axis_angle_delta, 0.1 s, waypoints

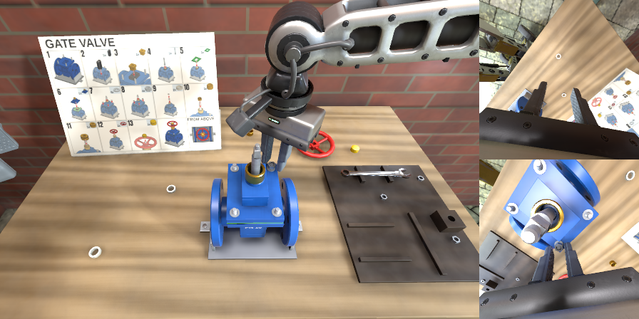R 393 -62 162, 0 0 -100, 57 82 0, 20. L 301 284 273, 0 0 -100, 87 50 0, 43. Base. Head 0 49. Camera 118 0 475, 66 0 -75, 0 -100 0

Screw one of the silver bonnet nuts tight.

right position: 0.0 0.4 0.0; rotation: 0.00 0.00 1.00 51.3
left position: 0.0 0.0 0.0
base: 0.0 0.0 0.0
head: -0.4 -0.1
